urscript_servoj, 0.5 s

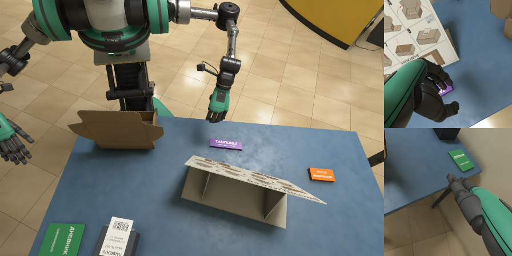R joints 19 54 8 109 69 -87 -1, 475 -356 921, -14 10 -99, 94 31 -10, 30, tips 58 104 74, 27 144 97, 4 153 102, -18 143 98, -40 122 87. L joints 24 84 -15 108 92 -63 3, 467 365 926, -18 -10 -98, -94 31 14, 32, tips 15 -24 124, 21 -71 125, 4 -71 125, -13 -71 122, -28 -73 109. Torso joints 227. Base. Camera 949 172 1631, -51 13 -85, 18 98 4
servoj([0.3288, 0.9417, 0.1370, 1.8978, 1.2035, -1.5159, -0.0226]) # right
rq_move(176) # right
set_thumb([0.058, 0.104, 0.074]) # right
set_index([0.027, 0.144, 0.097]) # right
set_middle([0.004, 0.153, 0.102]) # right
set_ring([-0.018, 0.143, 0.098]) # right
set_little([-0.040, 0.122, 0.087]) # right
servoj([0.4171, 1.4746, -0.2592, 1.8819, 1.6132, -1.1020, 0.0543]) # left
rq_move(170) # left
set_thumb([0.015, -0.024, 0.124]) # left
set_index([0.021, -0.071, 0.125]) # left
set_middle([0.004, -0.071, 0.125]) # left
set_ring([-0.013, -0.071, 0.122]) # left
set_little([-0.028, -0.073, 0.109]) # left
set_torso([0.227])
set_base([0.000, 0.000, 0.0000])

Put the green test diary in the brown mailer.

servoj([0.6708, 0.7544, -0.2356, 1.6363, 0.9381, -1.3597, -0.0006]) # right
rq_move(175) # right
set_thumb([0.056, 0.104, 0.075]) # right
set_middle([0.005, 0.154, 0.102]) # right
set_ring([-0.017, 0.145, 0.097]) # right
set_little([-0.040, 0.124, 0.084]) # right
servoj([0.4152, 1.4774, -0.2588, 1.8828, 1.6154, -1.0995, 0.0542]) # left
set_thumb([0.016, -0.024, 0.124]) # left
set_middle([0.004, -0.070, 0.125]) # left
set_ring([-0.013, -0.070, 0.121]) # left
set_little([-0.028, -0.074, 0.109]) # left
set_base([0.000, 0.000, 0.0001])
